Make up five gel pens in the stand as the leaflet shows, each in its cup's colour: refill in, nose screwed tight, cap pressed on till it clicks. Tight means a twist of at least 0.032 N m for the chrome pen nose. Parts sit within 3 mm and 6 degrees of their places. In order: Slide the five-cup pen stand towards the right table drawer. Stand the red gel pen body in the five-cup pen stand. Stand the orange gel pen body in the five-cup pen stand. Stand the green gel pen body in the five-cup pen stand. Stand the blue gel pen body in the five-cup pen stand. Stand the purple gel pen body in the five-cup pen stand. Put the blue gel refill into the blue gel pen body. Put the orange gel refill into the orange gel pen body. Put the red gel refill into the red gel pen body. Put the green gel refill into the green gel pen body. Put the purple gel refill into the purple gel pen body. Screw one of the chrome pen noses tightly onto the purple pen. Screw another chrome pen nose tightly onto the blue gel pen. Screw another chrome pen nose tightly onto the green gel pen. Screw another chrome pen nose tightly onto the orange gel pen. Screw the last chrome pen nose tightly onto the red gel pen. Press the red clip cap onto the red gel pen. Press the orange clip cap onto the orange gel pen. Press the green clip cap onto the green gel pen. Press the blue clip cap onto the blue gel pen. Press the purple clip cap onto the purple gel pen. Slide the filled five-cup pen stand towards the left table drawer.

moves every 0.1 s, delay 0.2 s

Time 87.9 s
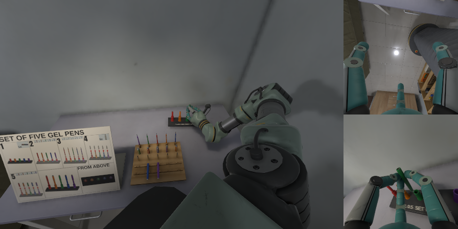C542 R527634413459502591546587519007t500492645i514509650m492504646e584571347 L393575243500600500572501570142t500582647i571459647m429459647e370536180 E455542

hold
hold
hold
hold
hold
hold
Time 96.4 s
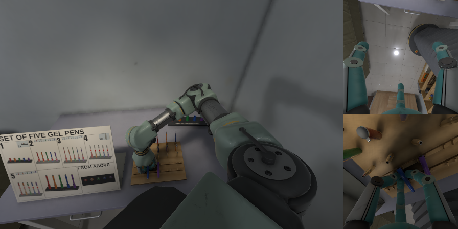C542 R470659330500600500557500418008t500491647i516509649m492504647e530576360 L393574243500600500572500570142t500582647i571459647m429459647e370535180 E455542

Rt500503499m502500500
Rm503500500
Rt500504498m504501500
Rt500505498
hold
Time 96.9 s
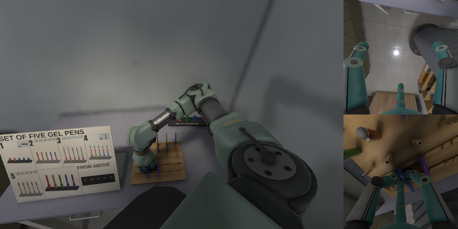C542 R470659330500600500557500418007t500491647i515509650m492504647e530576360 L393574243500600500572500570142t500582647i571459647m429459647e370535180 E455542

hold
R501490498
R501479497
R502464497501500500500
R503453500502500500500
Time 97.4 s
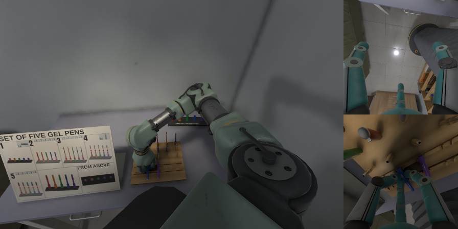C542 R470656330500600500557500418007t500492647i515509651m492504648e530575360 L393574243500600500572500570142t500582647i571459647m429459647e370535180 E455542

R509448509506499501500
R514449522511498503500
R521454534517498504500
R525459543520497504500
R528463548523497505500
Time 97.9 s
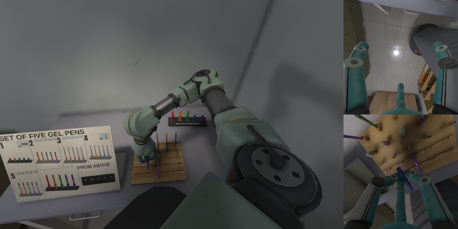C542 R474637336497599511558511419007t500492647i515509651m492504648e536561363 L393574243500600500572500570142t500582647i571459647m429459647e370535180 E455542

R529466552524497505500
R531470554525497505500
R532474555525497505500
R534478555526497506500
R537481554526497506500
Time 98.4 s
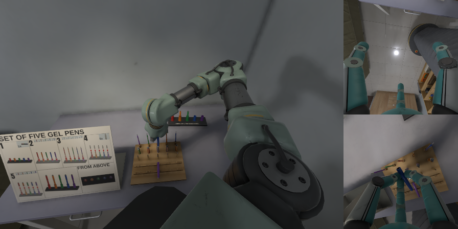C542 R485623359489590543560541431007t500492647i515509651m492504648e555555361 L393574243500600500572500570142t500582647i571459647m429459647e370535180 E455542

R540486551527497506500
R542490549527497506500
R544495547527497506500
R545499546527496506500
R547504543527496506500
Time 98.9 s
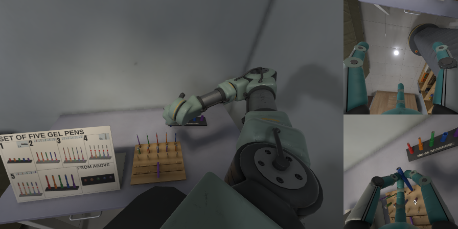C542 R503617384479563574557570457007t500492647i515509651m492504648e580559351 L393574243500600500572500570142t500582647i571459647m429459647e370535180 E455542

R548508540527496506500
R549513538527496506500
R549517536526496505500
R548521535525496505500
R546525534524496505500e490512507
